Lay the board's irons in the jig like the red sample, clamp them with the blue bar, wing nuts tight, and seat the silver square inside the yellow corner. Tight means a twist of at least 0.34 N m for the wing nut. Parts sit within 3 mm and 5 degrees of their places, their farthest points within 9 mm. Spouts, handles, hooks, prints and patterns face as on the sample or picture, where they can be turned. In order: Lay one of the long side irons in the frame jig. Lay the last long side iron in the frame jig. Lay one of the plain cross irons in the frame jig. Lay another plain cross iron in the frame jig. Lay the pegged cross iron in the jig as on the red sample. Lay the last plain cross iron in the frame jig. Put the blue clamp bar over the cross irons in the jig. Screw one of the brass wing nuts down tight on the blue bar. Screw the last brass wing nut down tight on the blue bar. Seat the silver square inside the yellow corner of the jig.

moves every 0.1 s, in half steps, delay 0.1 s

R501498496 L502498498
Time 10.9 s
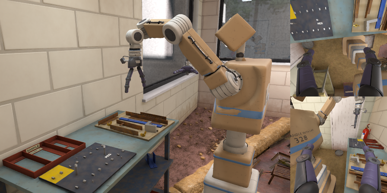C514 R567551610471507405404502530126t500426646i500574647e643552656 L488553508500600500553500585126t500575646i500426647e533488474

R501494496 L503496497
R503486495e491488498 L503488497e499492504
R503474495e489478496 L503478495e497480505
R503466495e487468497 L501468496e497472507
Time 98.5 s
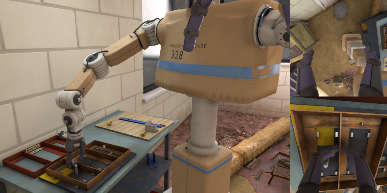C514 R424628460490598516548491587000t500495644i500509646e448524486 L529500324500600500436500577126t500575646i500426647e574435357

Rt500496500i500504500
R503494503
R503478503t500498500
R503460503500500502500t500496501
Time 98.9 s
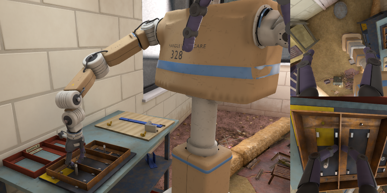C514 R424627460490598516548491587005t500491644i500513646e448524487 L529500324500600500436500577126t500575646i500426647e575435357

R503442505499502504500t500495501i500501500
R503434514497506507500t500491501i500506500
R502444530493512514500t500484501i500514500
R502458547490520521500
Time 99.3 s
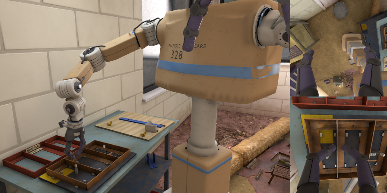C514 R424615462486598514551495586016t500483645i500516646e443518494 L529500324500600500436500577126t500575646i500426647e575435357

R504474554489526523500
R504486558489528523500t500497500
R503492561488530521500
R503496563489530517500
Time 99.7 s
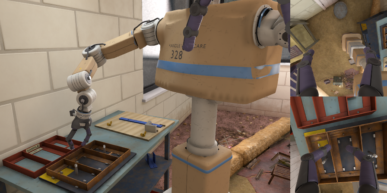C514 R424610473472595510566512574038t500472646i500527646e441515511 L529500324500600500436500577126t500575646i500426647e575435357

R506498566491532514500
R508498566491534514500
R508498566490536512500
R510498565492536510500
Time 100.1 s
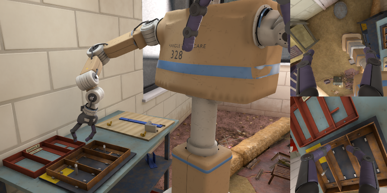C514 R424610488464593511580525554039t500472646i500527646e443515524 L529500324500600500436500577126t500575646i500426647e574435357

R510498567491536508500
R512498567491536506500
R514496565491536506500
R516496564491536506500
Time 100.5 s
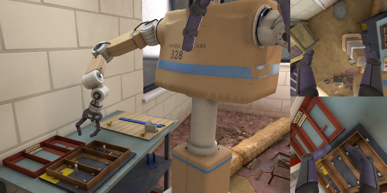C514 R426610502462591515590533528039t500472646i500527646e447513535 L529500324500600500436500577126t500575646i500426647e574435357

R517498562491536504500
R518498564491536504500
R519496561491534504500
R521496561491536504500
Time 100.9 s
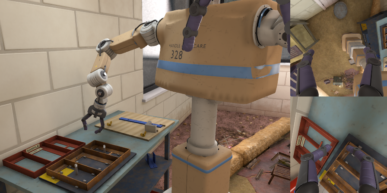C514 R429610516463591518593537500039t500472646i500527646e451509545 L529500324500600500436500577126t500575646i500426647e574435357

R523498560491536504500
R525498558489536504500
R527496558489536504500
R529496557489534506500
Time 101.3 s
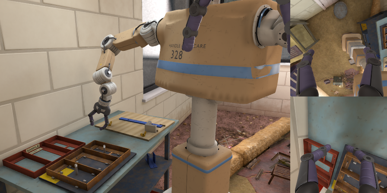C514 R434610530466592521587539472039t500472646i500527646e455504553 L529500325500600500436500577126t500575646i500426647e574435357

R529496557489534506500
R531496557489536506500
R532498554489536506500
R534498554489534506500
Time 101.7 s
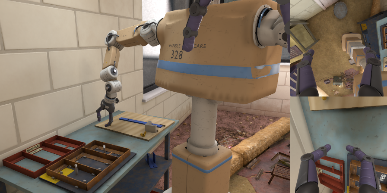C514 R440610542467592523574540446039t500472646i500527646e460498559 L529500325500600500436500577126t500575646i500426647e574435357

R536496554489534506500
R536496554488536509500
R538496551488534509500
R540496551490534508500
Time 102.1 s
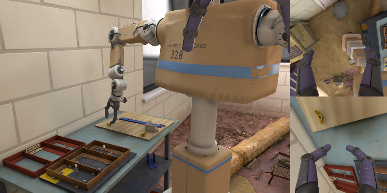C514 R447610554469592523555538425039t500472646i500527646e464493563 L529500325500600500436500577126t500575646i500426647e574435357

R542498552490536508500
R543498550488536509500
R545496550488534511500
R547496547490534510500
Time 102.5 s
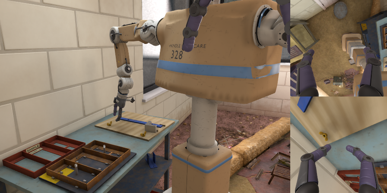C514 R455610566469592524530533411039t500472646i500527646e465490564 L529500325500600500436500577126t500575646i500426647e574435357

R547498547490534510500
R549498547488534511500
R550496544488534511500
R552498544490534510500
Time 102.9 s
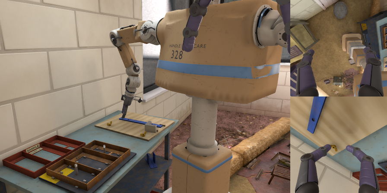C514 R465610576469592524503527404039t500472646i500527646e466492565 L529500325500600500436500577126t500575646i500426647e574435357

R553498546488536511500
R554498542488534509500
R556498541486534509500e515536505
R556500541486532509500
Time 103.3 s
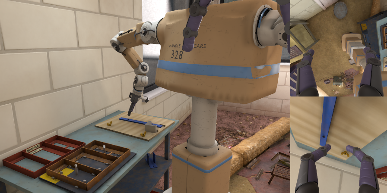C514 R476610586469592524476517404039t500472646i500527646e467499565 L529500325500600500436500577126t500575646i500426647e574435357

R555504539485530507500
R553512536483528508500
R540526526487522505500e535542509
R530536518490516502500
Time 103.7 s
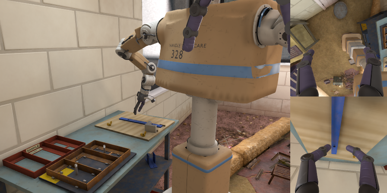C514 R487613594469593520455504411039t500472646i500527646e472509566 L529500325500600500436500577126t500575646i500426647e574435357

R516530509494508501500
R504520501
R502510500
R502502500
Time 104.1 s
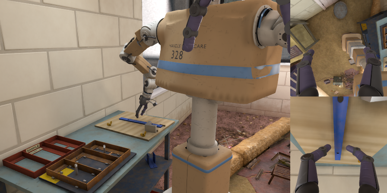C514 R490619596469593517450500413039t500472646i500527646e477515567 L529500325500600500436500577126t500575646i500426647e573435357

hold
hold
R504514499
R504530499t500505499i500493499
R502536500t500501500i500500501
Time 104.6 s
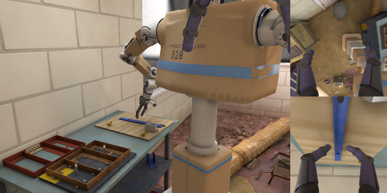C514 R490621596469593518450500413039t500472646i500527646e478517567 L529500325500600500436500577126t500575646i500426647e574435357

R504534501t500507499i500490498
R504526499t500498501i500502501
R502514500
R502508500
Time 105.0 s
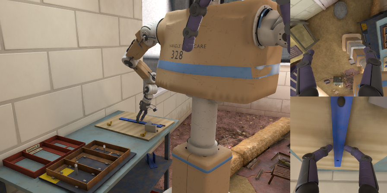C514 R490629596469593517450500413028t500476645i500521646e481522566 L529500325500600500436500577126t500575646i500426647e574435357

R502504500
Ri500503500
Ri500504501
Rt500497501
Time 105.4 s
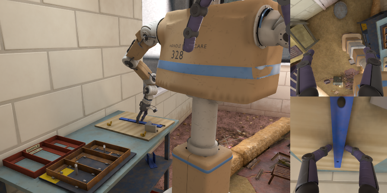C514 R490629596469593518450500413032t500475646i500524646e481522566 L529500324500600500436500577126t500575646i500426647e574435357

R502504500t500496501i500505501
Rt500503501i500498501
Ri500497501
Rt500504501
Rt500506500i500495500
hold
Rt500507499i500494500
Rt500508499
hold
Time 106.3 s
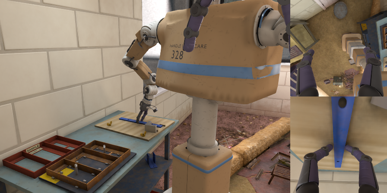C514 R490629596469593518450501413030t500478647i500524647e481522566 L529500324500600500436500577126t500575646i500426647e574435357

Rt500502499i500493499
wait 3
Rt500502500
hold
Rt500506498i500491497
Rt500519493i500473489
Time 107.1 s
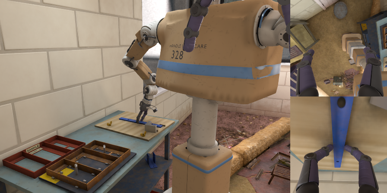C514 R490629596469593518450500413028t500478647i500523647e481522566 L529500324500600500436500577126t500575646i500426647e574435357

Rt500530485i500459477
Rt500532483i500457474
Rt500528486i500463480
Rt500523490i500469486
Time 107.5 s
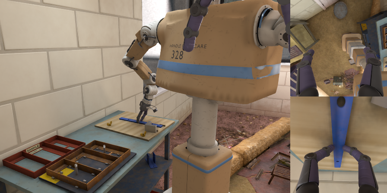C514 R490629596469593518450500413014t500485644i500516644e481522566 L529500324500600500436500577126t500575646i500426647e574435357

Rt500519491i500470485
Ri500470484
Rt500520490i500469483
hold
R500496500494500493500t500513495i500478490
R500486500491500486500t500498500i500497499
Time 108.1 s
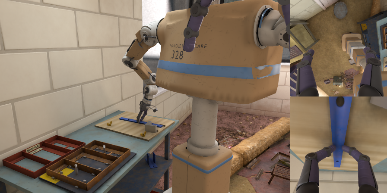C514 R490629596469593518450500413014t500485644i500516644e481522566 L529500324500600500436500577126t500575646i500426647e574435357

R497480503488500480500t500487502i500512502
R496476501487500476500t500485502i500515502
R498480500484500475500
R500484500484500475500t500496501i500507501
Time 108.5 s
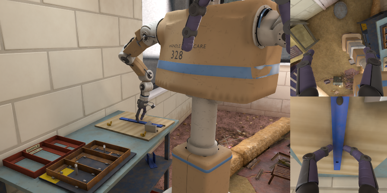C514 R490626596483598510450500413032t500475646i500523646e476515566 L529500325500600500436500577126t500575646i500426647e573435357

R500488502488500480500i500502500
R500492502490500484500
R500494502
R500496502499500496500
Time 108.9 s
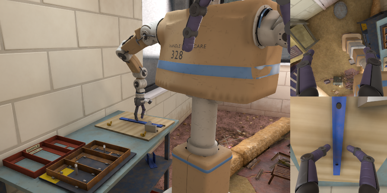C514 R490624596498600501450500413042t500471646i500529646e473511566 L529500325500600500436500577126t500575646i500426647e574435357

hold
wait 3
R504498499
hold
hold
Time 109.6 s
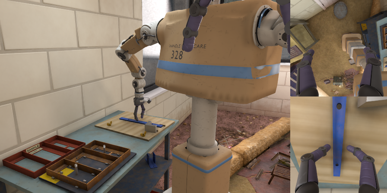C514 R489624596500600500450500413042t500471646i500529646e473511566 L529500325500600500436500577126t500575646i500426647e574435357

hold
Rt500498500i500502501
R502498500t500487503i500513503
Rt500471503i500529503
Rt500465501i500538500
Rt500471497i500532497
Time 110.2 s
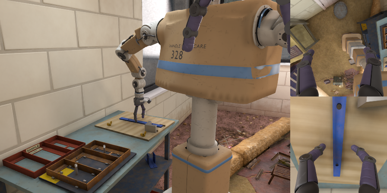C514 R489624596500600500450500413082t500450650i500548650e473511566 L529500325500600500436500577126t500575646i500426647e574435357

Rt500483496
Rt500490497
Ri500503499
Rt500498500
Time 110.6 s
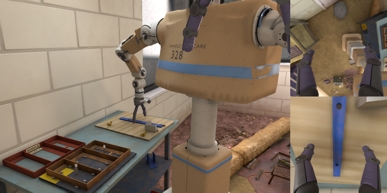C514 R489624596500600500450500413126t500426646i500573647e473511566 L529500325500600500436500577126t500575646i500426647e574435357

Rt500503501i500498500
Rt500513500i500488500
R502500500
Rt500510499i500490499
R504500499t500507499i500490499
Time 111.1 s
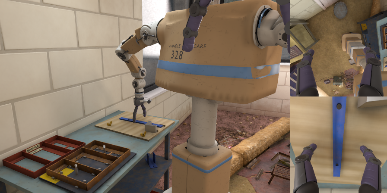C514 R489624596500600500450500413111t500435646i500564647e473511566 L529500325500600500436500577126t500575646i500426647e574435357

Rt500506500i500489500
R502500500t500506500i500488500
R502500500t500506500i500488498
R502500500t500507500i500488494
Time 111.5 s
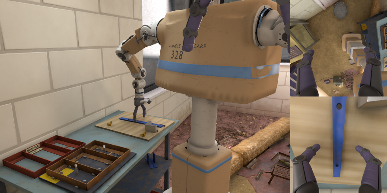C514 R489625596500600500450500413091t500444646i500551647e473512566 L529500325500600500436500577126t500575646i500426647e574435357

Rt500508500i500487488
R502500500t500508499i500487486
Rt500508496i500490490
R504500499t500508492i500497495
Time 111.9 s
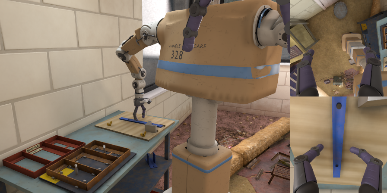C514 R489625596500600500450500413064t500453646i500534635e473512566 L529500325500600500436500577126t500575646i500426647e574435357

R504500499t500509490i500498499
R502500500t500512488
R502500500t500510494i500498499
R502500500t500506502i500488496
